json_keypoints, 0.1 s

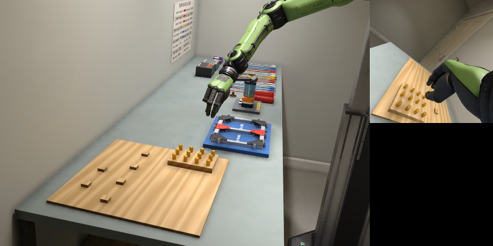R 423 -593 173, 34 -20 -92, 93 -8 36, 15, tips 15 32 125, 24 61 126, 6 62 125, -10 40 66. Base. Camera 1591 -343 592, -90 -26 -36, -31 95 7
{"arm": {"points": [381.7, -569.1, 282.8, 406.4, -591.7, 166.3, 438.8, -594.7, 178.9], "thumb": [15.0, 31.6, 124.5], "index": [23.7, 61.5, 125.8], "middle": [6.5, 61.5, 125.4], "ring": [-9.8, 40.4, 65.6]}, "base": [0.0, 0.0, 0.000]}

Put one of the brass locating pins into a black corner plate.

{"arm": {"points": [394.1, -562.5, 262.0, 416.1, -585.4, 145.0, 447.2, -594.0, 157.6], "thumb": [14.8, 31.7, 124.5], "ring": [-9.9, 40.3, 65.2]}}
